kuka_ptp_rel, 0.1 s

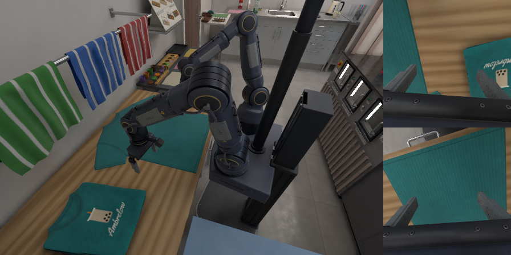R joints -33 27 3 106 -20 61 48, 378 -22 1065, 0 0 -100, 0 100 0, 110. L joints 7 12 -10 110 -21 54 -4, 385 344 1032, 0 0 -100, 0 100 0, 110. Torso joints 580. Base. Camera 15 658 1650, 32 -65 -69, -90 -44 0

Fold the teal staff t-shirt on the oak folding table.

R: PTP_REL {A1 -0.05, A2 -0.02, A3 0.01, A4 0.02, A5 -0.01, A6 0.01, A7 0.07}
L: PTP_REL {A1 0.03, A2 -0.05, A3 -0.01, A4 0.04, A5 0.01, A6 -0.02, A7 -0.06}
SET_base({forward 1.3, left 2.4, turn_left 0.04})
